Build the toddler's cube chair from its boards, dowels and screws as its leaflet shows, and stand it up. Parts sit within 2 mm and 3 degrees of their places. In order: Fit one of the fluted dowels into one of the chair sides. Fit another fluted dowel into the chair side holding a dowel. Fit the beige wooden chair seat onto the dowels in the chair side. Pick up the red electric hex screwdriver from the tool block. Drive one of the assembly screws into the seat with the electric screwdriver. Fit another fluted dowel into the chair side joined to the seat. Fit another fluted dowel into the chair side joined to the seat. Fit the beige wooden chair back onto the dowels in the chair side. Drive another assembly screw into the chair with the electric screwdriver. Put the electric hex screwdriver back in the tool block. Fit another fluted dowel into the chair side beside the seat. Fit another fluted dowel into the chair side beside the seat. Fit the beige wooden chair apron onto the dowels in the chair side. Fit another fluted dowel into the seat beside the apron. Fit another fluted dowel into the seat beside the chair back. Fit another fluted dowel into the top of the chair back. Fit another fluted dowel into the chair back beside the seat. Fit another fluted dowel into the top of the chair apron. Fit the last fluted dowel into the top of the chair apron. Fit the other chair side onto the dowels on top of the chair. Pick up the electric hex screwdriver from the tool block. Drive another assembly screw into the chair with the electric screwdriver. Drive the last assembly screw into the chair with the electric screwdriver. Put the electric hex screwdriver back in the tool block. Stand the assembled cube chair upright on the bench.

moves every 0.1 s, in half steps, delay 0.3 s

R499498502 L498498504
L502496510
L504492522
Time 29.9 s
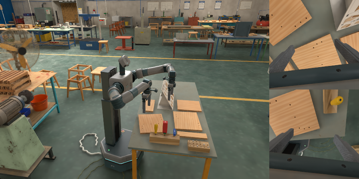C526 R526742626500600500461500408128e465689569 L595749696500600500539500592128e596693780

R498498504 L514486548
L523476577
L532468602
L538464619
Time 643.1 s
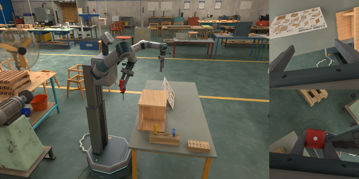C526 R466686628461586469438500578042e477586577 L579692759500600500471500404128e525633824

B499504488
hold
hold
hold
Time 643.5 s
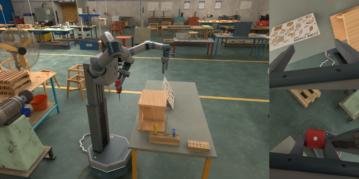C526 R458686628457586473447500585042e463586576 L584693746500600500461500408128e538633817

hold
hold
R504500497500506500500
R514504494500512500500
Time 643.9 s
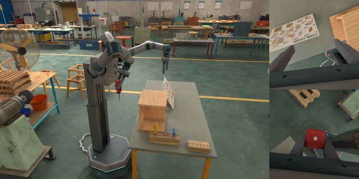C526 R458686628457586474448500585042e462586576 L585693745500600500460500408128e539633816

R536512487500524500500
R554518483500536500500
R575524476500550500500
R593530472501562498500e502544465
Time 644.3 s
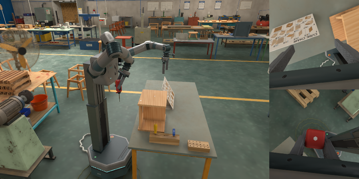C526 R459686628456586475450500587042e462587575 L585692745500600500460500408128e539633817

R606534469499570497500e505546469
R614538467499574497500e511562465
R617538466498574499500e514576460
R619538467498574499500
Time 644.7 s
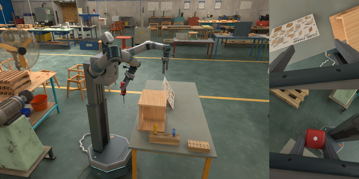C526 R471690625450586488474499597042e463593570 L585693745500600500460500408128e539633817

R619538467499576497500e517578468
R620538468499576497500e517576473
R621538466499576497500e519570481
R624538465501576498500e522556491
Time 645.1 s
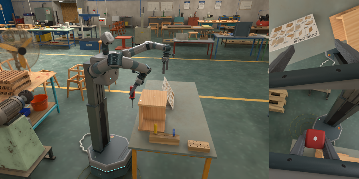C526 R491697619449586510518500598042e464605563 L585693745500600500460500408128e539633817

R626538466499576497500
R626538466499576497500
R628536465498576499500
R629536463499576497500e531556505
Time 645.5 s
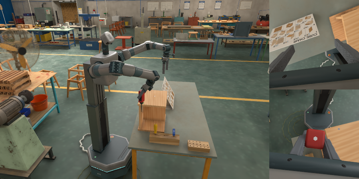C526 R512704613459586530559500581042e467616559 L585693745500600500460500408128e539633817

R630536462499576497500e529564504
R628536463499576497500e532562508
R628538463501576498500e536554517
R625542463501574498500
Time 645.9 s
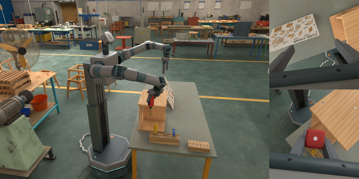C526 R534711607475586545588501547042e472624560 L585693745500600500460500408128e539633817

R607562468499564497500
R583582475499550497500
R549606485499530497500
R522618493
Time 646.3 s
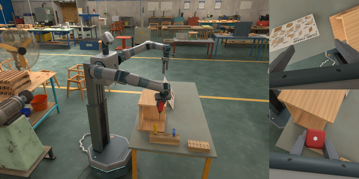C526 R556718600497586551600501505042e477633561 L585693745500600500460500408128e539633817

R505614498
R499602502500502500500
R499574502
R498552504
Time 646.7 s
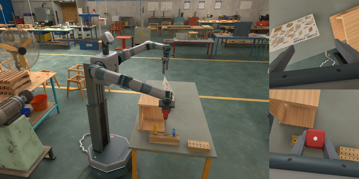C526 R567735597509586550599500483042e481645564 L585693745500600500460500408128e539633817

R497524501
R496510500
hold
hold
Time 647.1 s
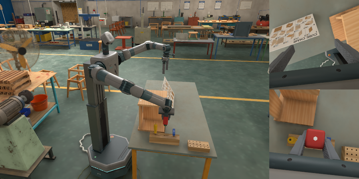C526 R568750597509586551598501482042e484655567 L585693745500600500460500408128e539633817

hold
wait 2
R498494499
hold
hold
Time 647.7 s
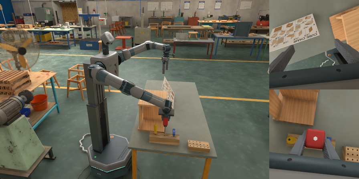C526 R568752597509586550598500482042e484657567 L585693745500600500460500408128e539633817

hold
R496504500
R494512499498502499500
R493522501
R494528499
R494532499
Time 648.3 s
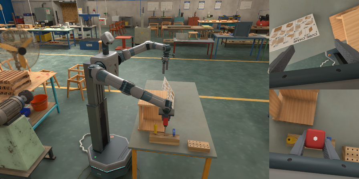C526 R568753597509586550598500482042e484657567 L585693745500600500460500408128e539633817

R496536500
R497544501
R497554501
R496556498499500497500
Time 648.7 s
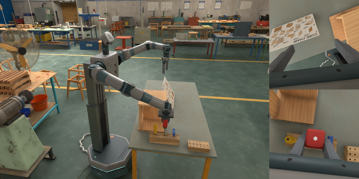C526 R567758597509586550598500481042e484660567 L585693745500600500460500408128e539633817

R496552498
R496540498
R496526498
R498512499
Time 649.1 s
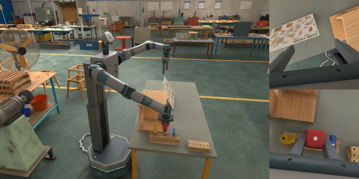C526 R568767597510586550598500481042e486667570 L585693745500600500460500408128e539633817

hold
hold
hold
R496500498500500500528
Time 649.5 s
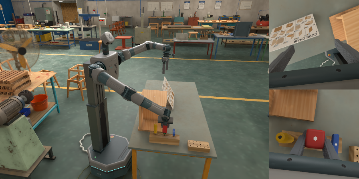C526 R568772597510586550598500481042e486672572 L585693745500600500460500408128e539633817

hold
R496500500
hold
R496496500
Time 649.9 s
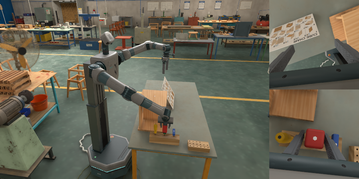C526 R568772597510586550598500481070e487672572 L585693745500600500460500408128e539633817

R496486495
R495474493
R494450486
R491430478
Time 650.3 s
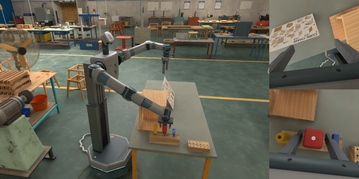C526 R568772597510586550598500481070e487672572 L585693745500600500460500408128e539633817

R491406470e488436476
R489394465
R488392467
R489404469
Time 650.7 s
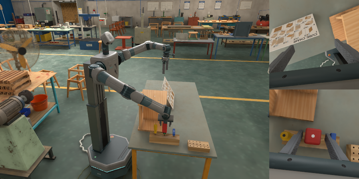C526 R567764594510586549598499481070e485667569 L585693745500600500460500408128e539633817

R491426478
R493450483
R496472491
hold
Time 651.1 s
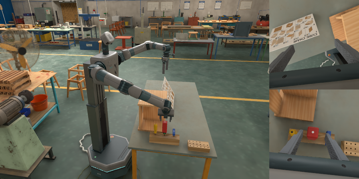C526 R566747588510586549598499481070e481654564 L585692745500600500460500408128e539633817

hold
hold
B500501499
B497506496
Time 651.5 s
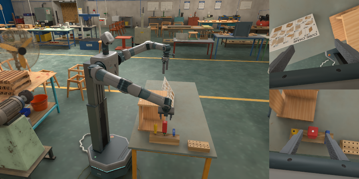C526 R566742587510586550598500481070e480651563 L585693745500600500460500408128e539633817

B493516490
B488529482
B485540475
B481549470
B478556466
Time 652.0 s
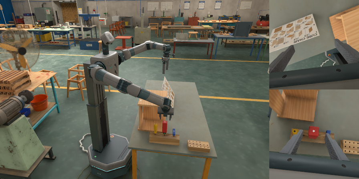C526 R564743587510586550598500480070e478651565 L585692744500600500459500409128e540633818

B477560463
B477561462
B478559463
B479555466
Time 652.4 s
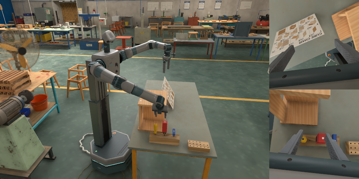C526 R555742597515586549596500472070e467651581 L589692752500600500451500413128e551633829

B481548470
B484540475
B489529482
B493517489
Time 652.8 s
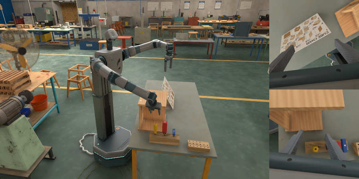C526 R545742609520586547592500462070e456651603 L596693760500600500442500418128e566633839

hold
hold
hold
hold
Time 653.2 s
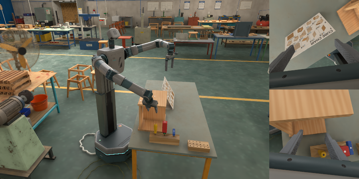C526 R540742617522586545590500456070e451651615 L600693764500600500438499422128e574633844

hold
hold
hold
hold
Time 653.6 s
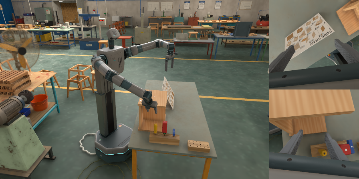C526 R539743615522586546590500456070e450651615 L599692762500600500437500422128e574633845

hold
hold
hold
hold
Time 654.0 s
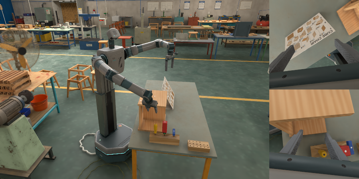C526 R540742616522586545590500456070e451651615 L599693764500600500438500422128e574633845

R497486505501498498470
R497472510502496496500
R497444519505492491500
R496420529507486486500
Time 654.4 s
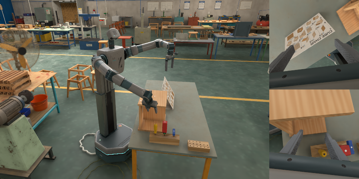C526 R539742616522586545590500456070e451651615 L599693763500600500437500422128e574633845

R497396541511480479500
R500384552517472473500
R503384560520466461500
R505394564523460451500
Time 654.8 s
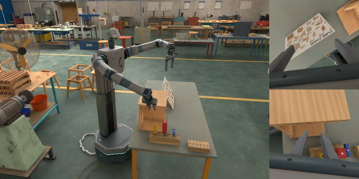C526 R540735618524584548592497460040e448647614 L599693763500600500437500422128e574633845

R503410560523460442500
R499426549522462435500
R493442539520468431500
R489456526517472428500
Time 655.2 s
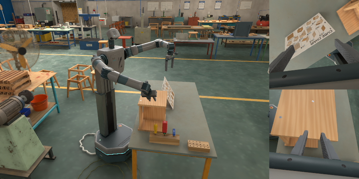C526 R541716628530573561595480476040e440644611 L599692764500600500437500422128e574633845

R483472511514478426500
R478488500510484424500
R472508488507490422500e447594497
R466524478504496423500
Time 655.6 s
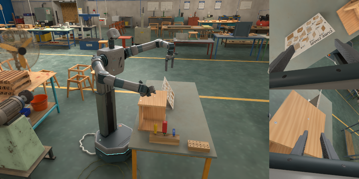C526 R541705635540552575584447492040e432653607 L599693763500600500437500422128e574633845

R459546465499500423500
R456566459496506426500
R456590459494508434500
R460604464492510446500
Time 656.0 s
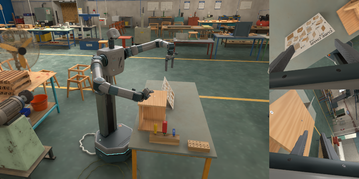C526 R537705634552528581553415495040e422668606 L599692763500600500437500422128e574633845

R469606473492508460500
R477598479493508469500
R484576487497506480500
R488552494498504487500
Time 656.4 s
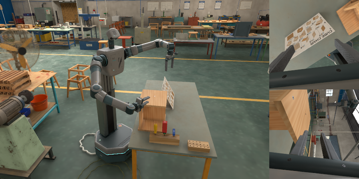C526 R530719627562508578516401497040e414687610 L599692763500600500437500422128e574633845

R492526498
R496510500499500497500
hold
hold
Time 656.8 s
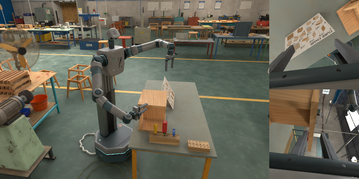C526 R527733624566501575501400500040e416698615 L599693763500600500437500422128e574633845

hold
hold
hold
hold
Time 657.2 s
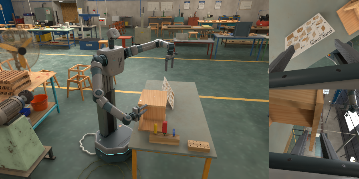C526 R526735624566500575500400500040e417699616 L599692763500600500437500422128e574633845

R499498502
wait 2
R506496510
R516496522
R534496543
R548498559
R556498570501500498500e535510511
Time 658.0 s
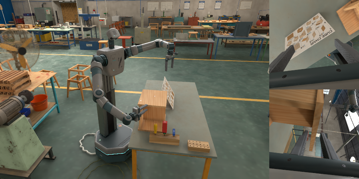C526 R527735624566500575500400500040e417699616 L599692763500600500437500422128e574633845

R560498572
R556498570
R553496563
R542496553
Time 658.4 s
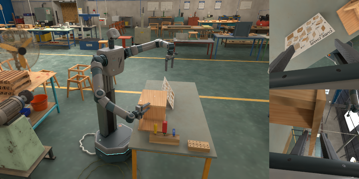C526 R534735632565500576500400500040e420701617 L599692763500600500437500422128e574633845

R532498539
R517498524
hold
hold
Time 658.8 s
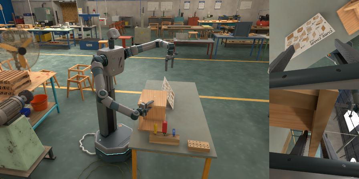C526 R544735643565499576499400499040e425702619 L599693763500600500437500422128e574633845

hold
R497498501500500500460
R497498501
hold
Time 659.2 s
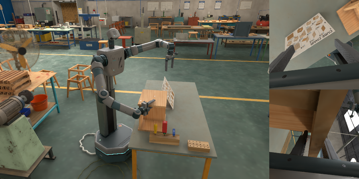C526 R547735646566499575499400500040e427703620 L599693763500600500437500422128e574633845

hold
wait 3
Re505516512
Re502528519
Re501538525
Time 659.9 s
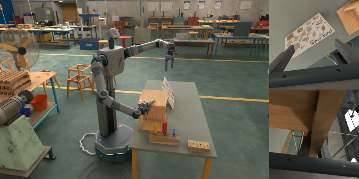C526 R546735646566500575500400500018e426703620 L599693763500600500437500422128e574633845

Re502538526
Re504538527
Re506536528
R500490504498502499500
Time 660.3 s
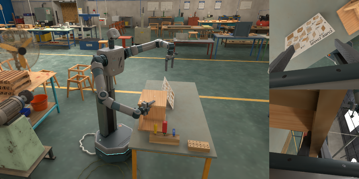C526 R546735646565500576500400500018e426706621 L599693763500600500437500422128e574633845

R501484512496502500500e499510506
R504468527488502501500e487492491
R507448542478502502500e477472475
R510430555469502504500e476450460
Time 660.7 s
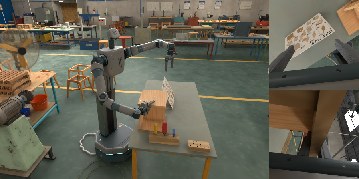C526 R546735646565500576500400500018e425712625 L599693763500600500437500422128e574633845

R509422556463500506500e484432453
R508420549461500507500
R506424541461500507500
R505432539461500507500
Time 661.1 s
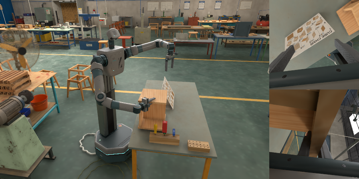C526 R548729654566508575502400510018e421710623 L599692763500600500437500422128e574633845

R503440542463498506500
R501436541463496506500
R499440540461496507500
R500446538461496507500
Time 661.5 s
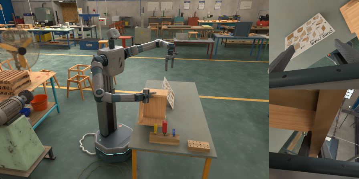C526 R550720663566526570506405530018e419698615 L599693763500600500437500422128e574633845

R500454538463496506500
R500462538468494506500
R501466537468494506500
R501472532465496507500
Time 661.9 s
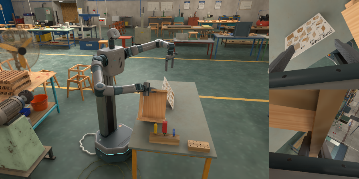C526 R551714670565544562511414550018e423681610 L599693763500600500437500422128e574633845

R500476530463498506500
R498484530461496507500
R500490531461494507500
R502498535461496507500
